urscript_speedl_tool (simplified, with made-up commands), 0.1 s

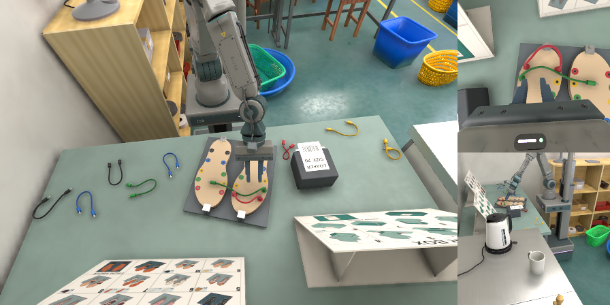R 33 634 337, -1 87 -50, -100 1 4, 25. Camera 1516, -6 82 57, 100 8 0

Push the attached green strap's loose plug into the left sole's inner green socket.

speedl(in_tool([0.006, 0.067, -0.014, 0.25, -0.60, -0.54]), a=5)
rq_move(187)
